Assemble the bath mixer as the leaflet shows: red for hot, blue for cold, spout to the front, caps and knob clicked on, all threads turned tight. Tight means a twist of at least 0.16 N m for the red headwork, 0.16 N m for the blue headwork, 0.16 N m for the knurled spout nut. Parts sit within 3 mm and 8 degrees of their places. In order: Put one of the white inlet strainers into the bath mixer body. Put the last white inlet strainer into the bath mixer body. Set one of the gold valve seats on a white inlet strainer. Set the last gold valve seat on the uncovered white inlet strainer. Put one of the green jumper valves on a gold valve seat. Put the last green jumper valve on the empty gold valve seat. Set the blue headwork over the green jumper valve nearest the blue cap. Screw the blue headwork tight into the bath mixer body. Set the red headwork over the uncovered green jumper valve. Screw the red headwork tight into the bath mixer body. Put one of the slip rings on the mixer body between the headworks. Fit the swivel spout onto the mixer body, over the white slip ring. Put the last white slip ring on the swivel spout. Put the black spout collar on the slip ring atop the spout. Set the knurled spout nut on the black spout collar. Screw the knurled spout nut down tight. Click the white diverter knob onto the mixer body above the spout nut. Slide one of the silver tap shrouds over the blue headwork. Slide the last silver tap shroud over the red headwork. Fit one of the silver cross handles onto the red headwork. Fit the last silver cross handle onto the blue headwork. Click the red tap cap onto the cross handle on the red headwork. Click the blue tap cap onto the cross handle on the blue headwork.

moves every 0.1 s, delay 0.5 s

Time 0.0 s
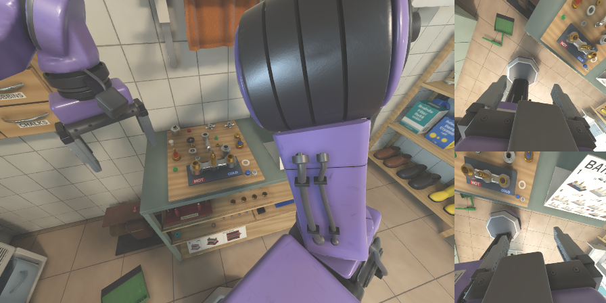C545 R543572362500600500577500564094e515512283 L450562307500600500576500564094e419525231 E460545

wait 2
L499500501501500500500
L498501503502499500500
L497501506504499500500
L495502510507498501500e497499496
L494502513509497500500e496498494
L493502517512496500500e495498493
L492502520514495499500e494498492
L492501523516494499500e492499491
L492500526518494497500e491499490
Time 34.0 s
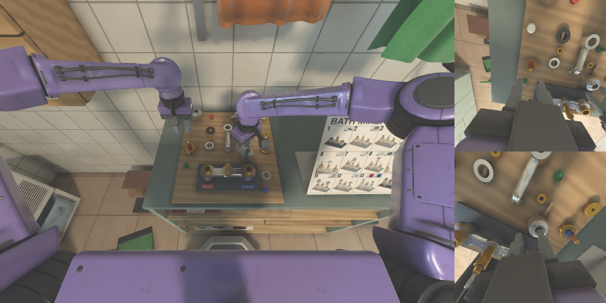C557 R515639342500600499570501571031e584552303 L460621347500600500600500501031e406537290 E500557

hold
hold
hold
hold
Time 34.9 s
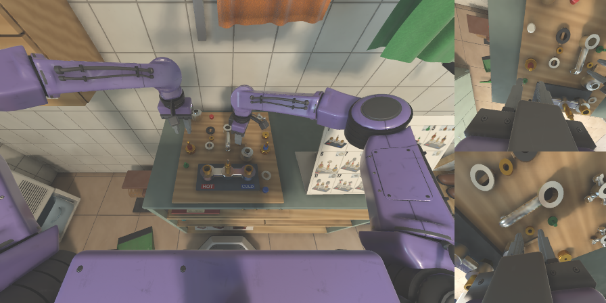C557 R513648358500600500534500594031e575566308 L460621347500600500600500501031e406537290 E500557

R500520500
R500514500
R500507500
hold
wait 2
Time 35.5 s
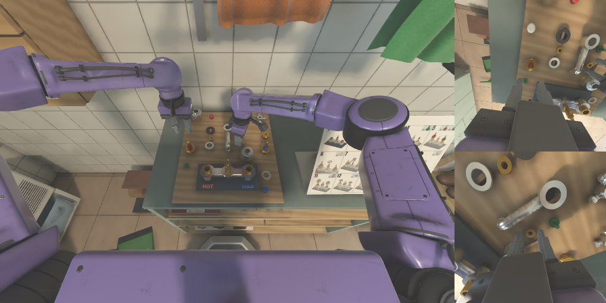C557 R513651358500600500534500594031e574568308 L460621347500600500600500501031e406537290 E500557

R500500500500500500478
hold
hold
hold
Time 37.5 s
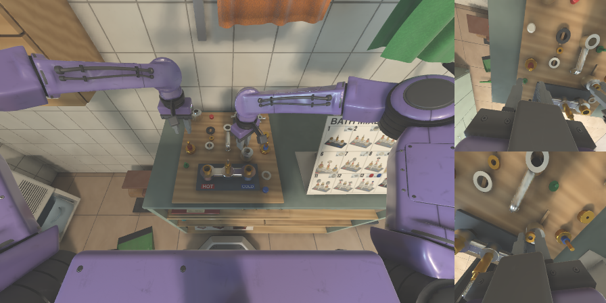C557 R515638342500600501579500562021e583552303 L460621347500600500600500501031e406537290 E500557

R503502483
hold
hold
hold
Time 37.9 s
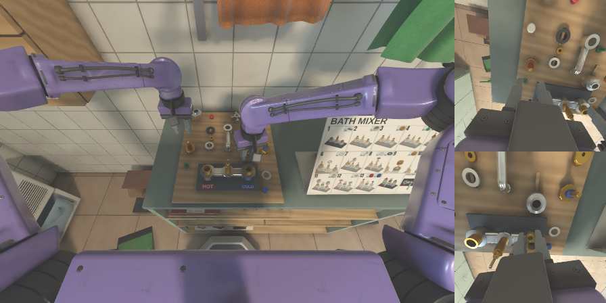C557 R518631325500600501598500520021e587539296 L460621347500600500600500501031e406537290 E500557

hold
hold
hold
hold
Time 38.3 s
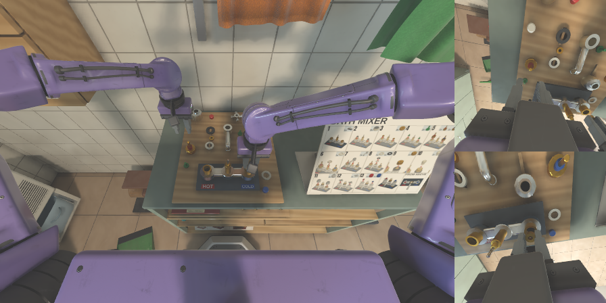C557 R519631318500600500600500501021e588535293 L460621347500600500600500501031e406537290 E500557

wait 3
R500506500
R500512499e499507505
R500515499
R501515499
R501511500
R500508500
R500505500
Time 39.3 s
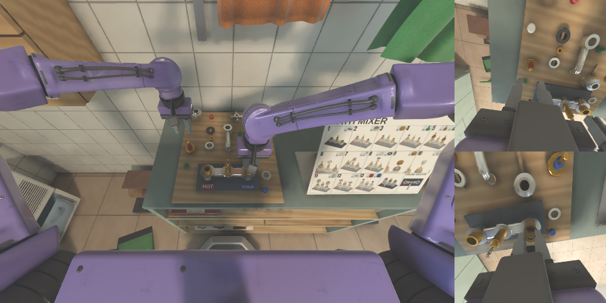C557 R519631318500600500600500501021e588535293 L460621347500600500600500501031e406537290 E500557

hold
hold
hold
hold
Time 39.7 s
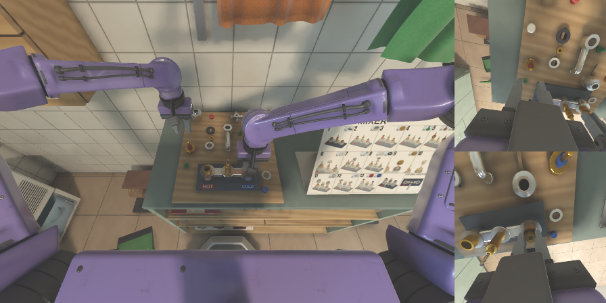C557 R519635317500600500600500501021e587537294 L460621347500600500600500501031e406537290 E500557

R500500500500500500510
hold
hold
hold
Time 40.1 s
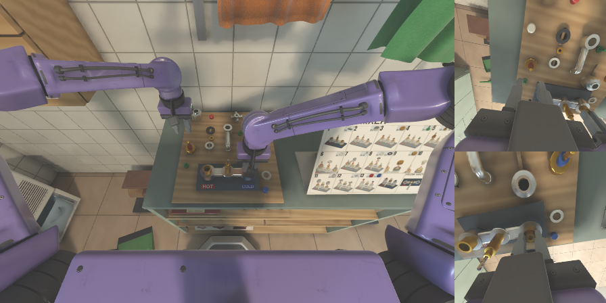C557 R519637318500600500600500501021e587537295 L460620347500600500600500501031e406537290 E500557

R501496500 L504504503
R502491500 L510511507
R510482503500500500487 L520521515
R523474508e526494483 L530532523
R538469514e537496476 L539541530
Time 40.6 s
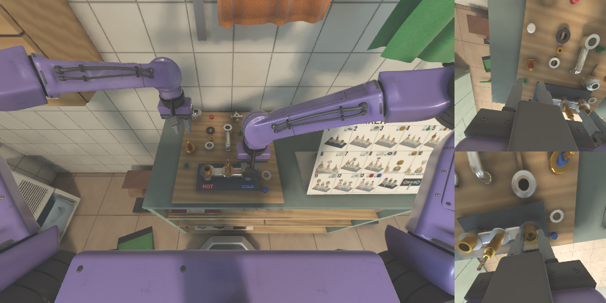C557 R519637318500600500600500501031e587537295 L460620347500600500600500501031e406537290 E500557

R550467518e544499471 L544547534
R552469518e542501471 L545548534
R546474515e534502474 L541546531
R533481511e524502481 L532540524
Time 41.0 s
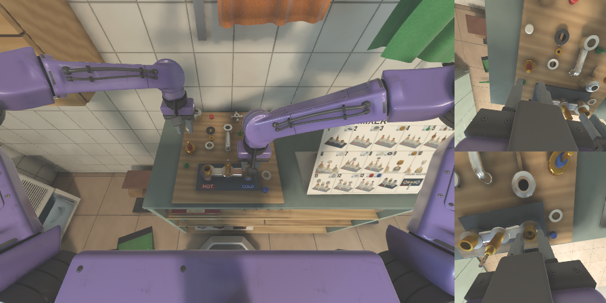C557 R520635318500600500600500501018e588536294 L462623349500600500600500501031e409538292 E500557

R519489506 L520532515501500499500
L510522508
R503498501 L504513503
hold
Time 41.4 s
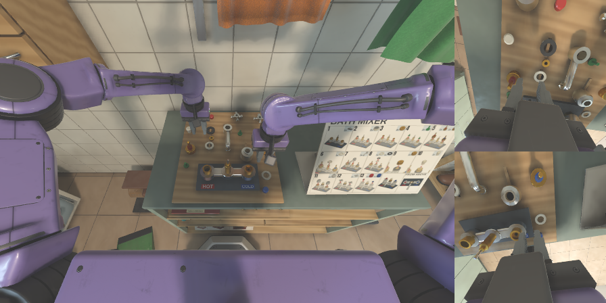C557 R532625322499600500600501501018e599535286 L473635358499600499600501501031e422547301 E500557

hold
hold
L500500500
hold
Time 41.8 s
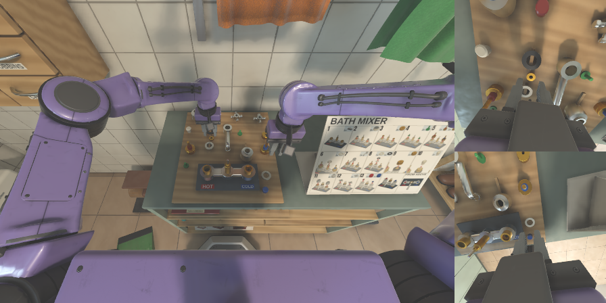C557 R540621325499600500600501501018e605536281 L481646364500600499600500501031e432557306 E500557

hold
L500509500
L500517500
L500522500
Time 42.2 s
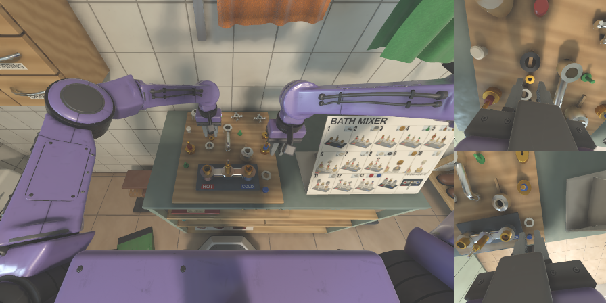C557 R540621325500600500600500501018e606536281 L482648364500600500600500501031e432558306 E500557

L500520500
L500513500
L500507500
hold
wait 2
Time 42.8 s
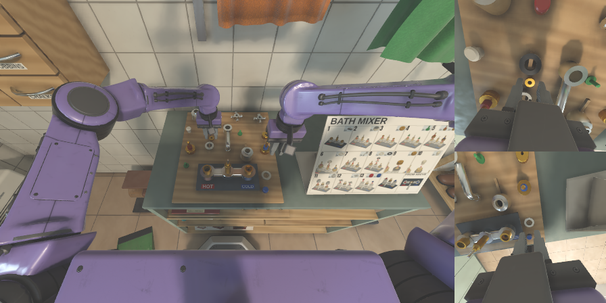C557 R540621325500600500600500501018e606536282 L482651364500600500600500501031e433559307 E500557

L500500500500500500478
hold
hold
hold
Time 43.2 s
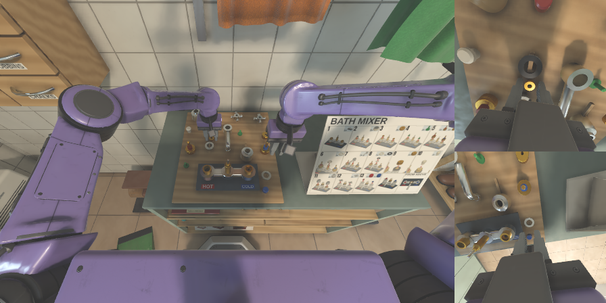C557 R540621325500600500600500501018e606536282 L482655365500600500600500501031e434561307 E500557

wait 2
L500493499
L500485497
L499475485e487479495
L499469470e480468490
L499467453e474459485
L499467441e474455481
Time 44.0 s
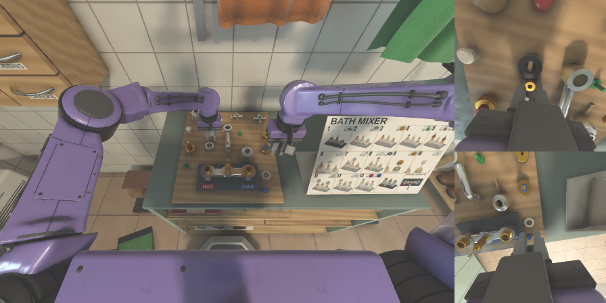C557 R540621325500600500600500501018e606536281 L482655365500600500600500501020e434561307 E500557

L500468434e475455478
L499469431e477457476
L499470430e479459474
L499471431e482462473
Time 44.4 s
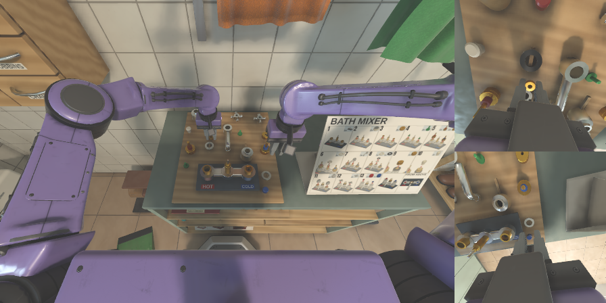C557 R540621325500600500600500501018e606536281 L482649361500600500600500501020e431556306 E500557

L499474435e485466473
L499478442e488472476
L499488456
L499497471
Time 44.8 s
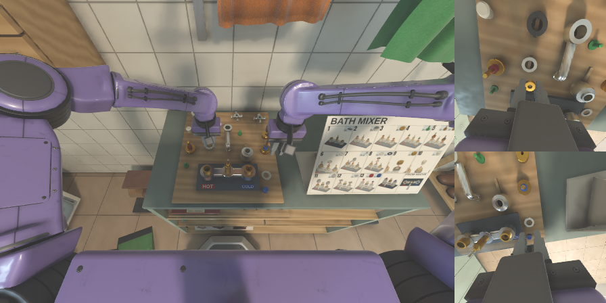C557 R540621325500600500600500501018e606536282 L482640344500600501600500501020e423543300 E500557

hold
hold
L500501497
hold
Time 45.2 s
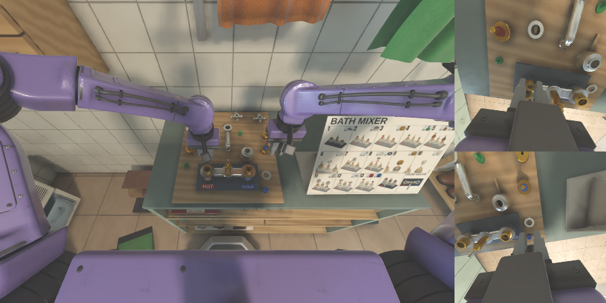C557 R540621325500600500600500501018e606536282 L482631325500600501600500501020e418532292 E500557

hold
hold
hold
hold
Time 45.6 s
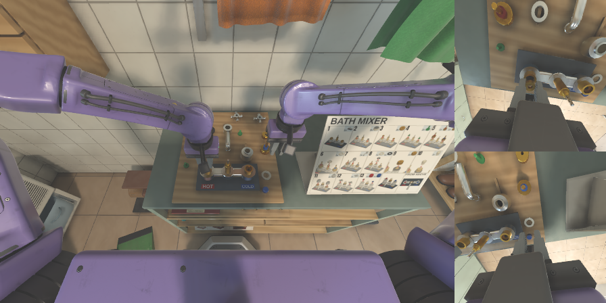C557 R540621325500600500600500501018e606536281 L482631318500600500600500501020e418529290 E500557

hold
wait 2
L500506501
L499512501
L499515500
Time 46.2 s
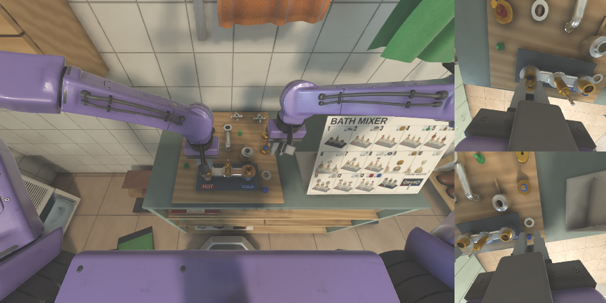C557 R540621325500600500600500501018e606536282 L482631317500600500600500501020e418529290 E500557

L499515500
L500511500
L500509500
L500505500
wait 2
